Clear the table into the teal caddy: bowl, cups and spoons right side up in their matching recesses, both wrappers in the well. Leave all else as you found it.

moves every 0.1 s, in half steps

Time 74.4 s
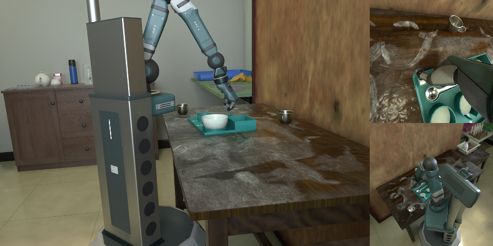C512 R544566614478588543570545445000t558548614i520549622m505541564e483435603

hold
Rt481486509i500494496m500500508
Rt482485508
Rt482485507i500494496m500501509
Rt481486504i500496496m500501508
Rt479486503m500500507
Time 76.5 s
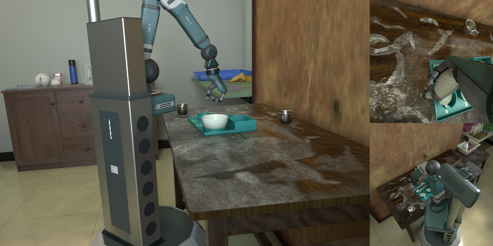C512 R529557629461585535576551459006t515516624i520537610m505537600e470432605

R423482580497466514500m500501505
R420488580495464515500m500501505
R417494579494462513500m500501505
R420504572493462511500
R430510562495466510500
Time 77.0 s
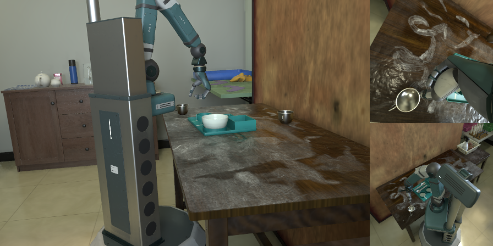C512 R509555647444581516579558482007t515516624i520537610m505539607e463431607

R449518543495476508500
R471520525498486504500
R487516510
hold
hold
hold
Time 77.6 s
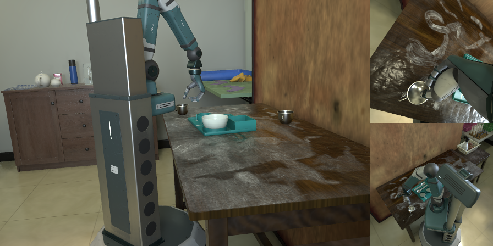C512 R503559651441580509579560488007t515516624i520537610m505539607e466432610

R500512500
R499524498
R500534500
R499538498
R497538499
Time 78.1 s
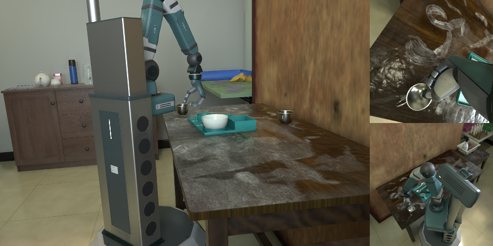C512 R503566651441580509579560488007t515516624i520537610m505539607e471433614

R497532499
R496522500500500500500
R496512500
hold
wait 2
Rt497502501
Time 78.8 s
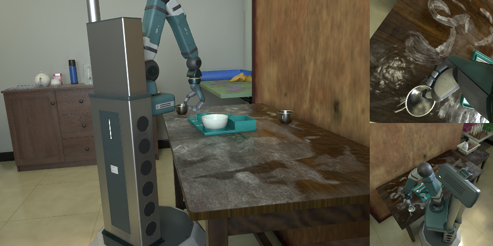C512 R502570651441580509579560488007t515516624i520537610m505539607e475435618

hold
hold
Rt499504500
Rt500505500
Rt500505500
Rt501505500
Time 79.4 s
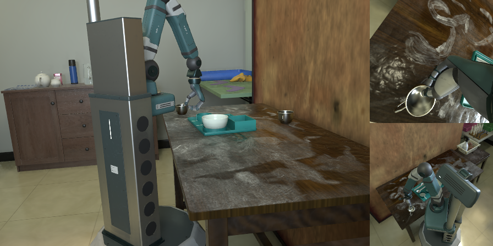C512 R502570651441580509579560488001t512522625i520537610m505539607e475435618

Rt501505500
hold
Rt500504500
Rt500504500i500498498
Rt500504500
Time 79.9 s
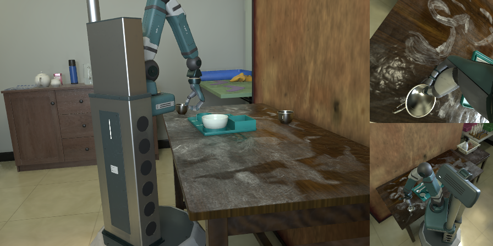C512 R502570651441580509579560488000t513525626i520537610m505539607e475435618

Ri500497497
R500492500
R502484499500498500500
R508472490500494500500
R517464478502486499500
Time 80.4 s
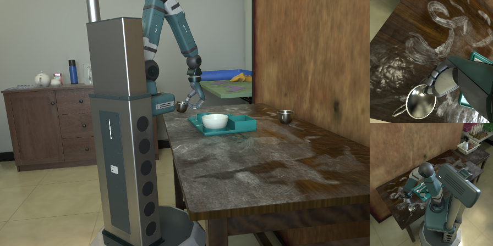C512 R502567651441580508579560490000t513525626i520537609m505539607e472434616

R530460458502472496500
R542462439503458493500
R552470424502450492500
R555476417501446490500
R554484413498444489500
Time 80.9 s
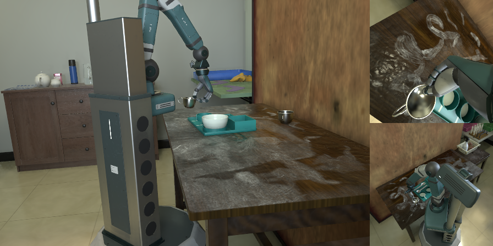C512 R513558634446584489581555519000t513525626i520537609m505539607e466432607

R552492412495444489500
R546502418494448490500
R539512429494454490500
R528518450496468493500
R514522470498482497500
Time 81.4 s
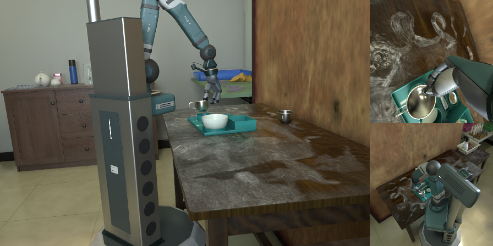C512 R524559615463587466572550549000t512525626i520537609m505539607e469432605

R505516485499492498500
hold
R501500497
hold
hold
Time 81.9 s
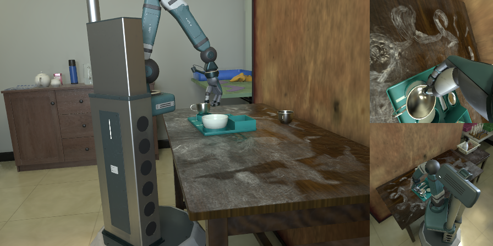C512 R525561614465587465570549551000t512525626i520537609m505539607e471432605

hold
R503506501500498496500
R506514501500496493500
R504524500500496493500
R503530501
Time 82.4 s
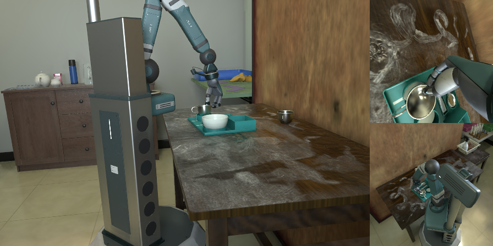C512 R526564614469588464571547553000t512525626i520537609m505539607e473433605

R500526500
R500516500
R500508500
hold
hold
